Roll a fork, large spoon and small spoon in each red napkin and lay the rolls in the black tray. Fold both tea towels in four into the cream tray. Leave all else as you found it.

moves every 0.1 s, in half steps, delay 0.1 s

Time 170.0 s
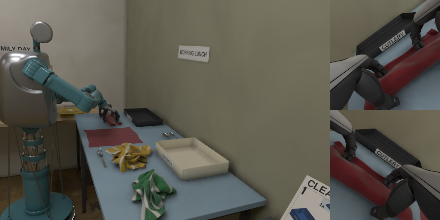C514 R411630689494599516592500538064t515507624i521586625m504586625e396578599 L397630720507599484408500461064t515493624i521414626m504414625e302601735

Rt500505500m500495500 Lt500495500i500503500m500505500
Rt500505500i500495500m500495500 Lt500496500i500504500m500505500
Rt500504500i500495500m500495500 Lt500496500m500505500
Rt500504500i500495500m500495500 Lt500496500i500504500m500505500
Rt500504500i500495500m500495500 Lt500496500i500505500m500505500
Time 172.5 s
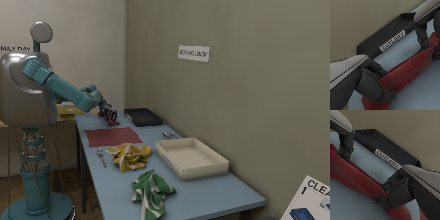C514 R411630690494599516592500538008t515531626i522551626m504556626e396578599 L397630720506599484408500461022t515477625i521439625m504442626e302601735

R500502500t502517495i499491496m500496497 L500502500t500490498i500504499m500503498
Rt502520494i498489496m500494498 Lt501485497i499508498m500505497
L500500500t501484496i499508497m500506497
hold
Li500504499
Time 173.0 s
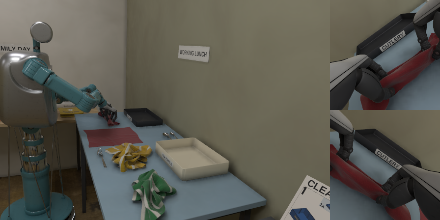C514 R411630689493599516592500538005t514533625i520550626m504556626e396578599 L396629720506599484408500462011t517470623i520445623m504443625e302601735

Lm501506498
Lt499496500i500500501m500504499
Lt498497500m500504499
Lt498496500m500505499
L499502502i500502500
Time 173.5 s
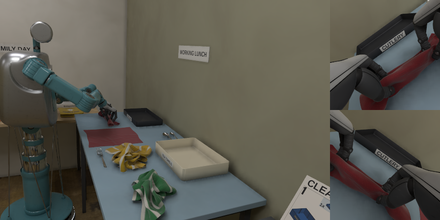C514 R411630690493599516592500538005t514533625i520550626m504556626e396578599 L397629720506599484408500462010t517469624i520445625m504444626e302601735

Lt499495499m500505499
Li500503499m500506498
Lt499494499
R501502498 L499504502500500500500
L499502502
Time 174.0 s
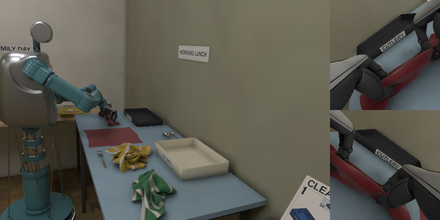C514 R411630690493599516592500538005t514533625i520550626m504556626e396578599 L397629720506599484408500462009t517469624i521446624m503446626e302601735

hold
Lm501506498
L499504502t499493498i500503499
hold
hold
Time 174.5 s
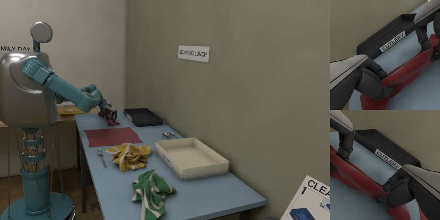C514 R411630689493599516592500538004t514534625i520550626m504555626e396578599 L397629720507598484408500462008t517469624i521445625m504446626e302601735

hold
L499502502
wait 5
R501500498 L497500501
R500498500 L497498501
R502494501 L499496502
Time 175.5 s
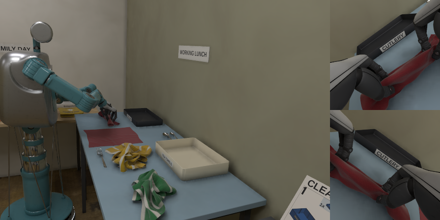C514 R411629689493599516592500538003t514534625i520550626m504554625e396578599 L396629720506598484408500462007t517469624i521445625m504447626e302601735

R502490501 L501492503
R500486500 L502486501t499493498i500505499
R500486500 L500484500t498495499i500503499
R500484500 L500484500
R499484502 L500486500
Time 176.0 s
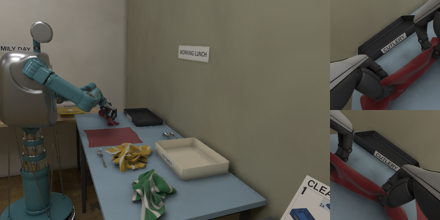C514 R411627690493599516592500538003t514534625i520550626m504553625e397577599 L396626720506599484408500462006t517468624i521445625m504449625e303601736

R497484501 L503484499
R497484501 L503484499t499494499i500504499
R500484500 L501486498t500493498i500505499m500504499
R499488502 L501490498t500491497i500506498m500504498
R499492502 L500492500t500489497i499507498m500505498
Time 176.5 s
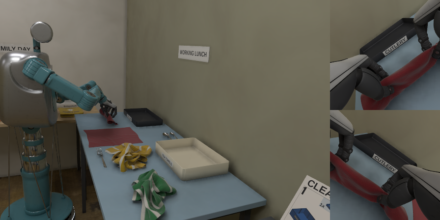C514 R411622690493599516592500538002t514535625i520551626m504553625e398576599 L397623720506599484408500461006t516468624i521445625m504449626e304600736

R499494502 L500494500t500488497i499508497m500506497
Lt501487497i499509497
hold
hold
Li500510496m501507497
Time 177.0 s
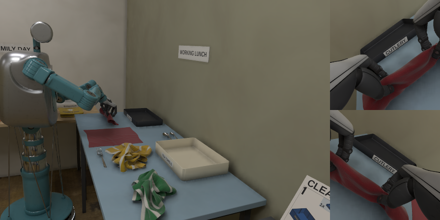C514 R411621690493599516592500538002t513535625i520551626m504553625e398575599 L397622720506599484408500461004t517466624i521445626m503449626e305600736

Lt499487496
hold
Lt499487496
hold
hold
hold
